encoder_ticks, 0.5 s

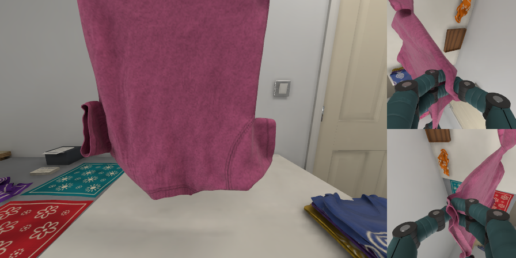R joints 121 76 -68 107 -72 70 66, 456 -111 1324, 55 44 -71, -82 14 -55, 0, tips 0 -5 143, 12 7 145, -12 8 145. L joints 127 85 -79 106 -65 67 55, 459 168 1329, 56 -44 -70, 82 14 56, 0, tips 0 6 143, 12 -7 146, -12 -7 145. Torso joints 489. Base. Head 0 10. Camera 200 1 1104, 98 0 -17, 0 -100 0
3421,2918,1273,3265,1230,2845,2795,0,0,-5,143,12,7,145,-12,8,145,3495,3013,1150,3254,1310,2806,2673,0,0,6,143,12,-7,146,-12,-7,145,489,0,0,2048,2049,2163

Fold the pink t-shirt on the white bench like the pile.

3420,2918,1273,3263,1230,2845,2792,0,0,5,138,12,-2,141,-12,-2,141,3495,3011,1149,3252,1310,2806,2673,0,0,-6,138,12,4,141,-12,2,141,489,-15,20,2048,2049,2163
